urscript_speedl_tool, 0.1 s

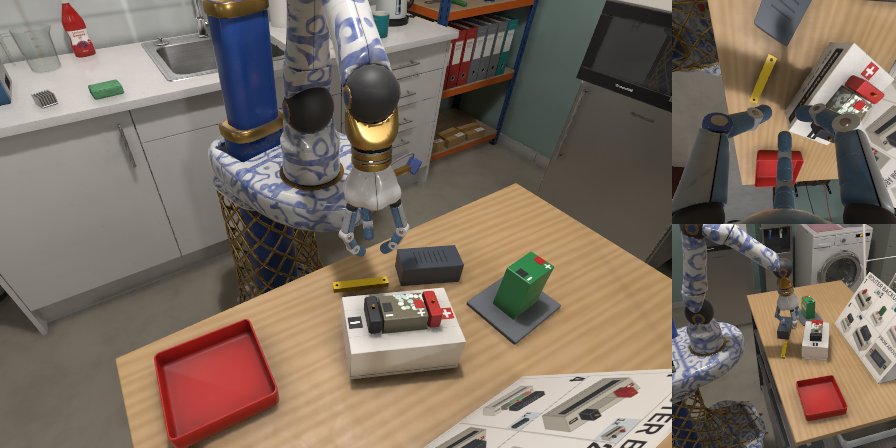R 59 472 494, 5 99 -10, 11 -11 -99, 32, tips 0 -24 146, 20 12 146, -20 13 146. Camera 623, 0 66 75, 100 0 0

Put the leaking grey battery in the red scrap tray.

speedl(in_tool([0.046, 0.141, -0.021, -0.72, 0.18, 0.00]), a=5)
rq_move(182)
set_thumb([0.000, -0.062, -0.003])
set_index([0.049, 0.028, -0.003])
set_middle([-0.049, 0.018, -0.003])
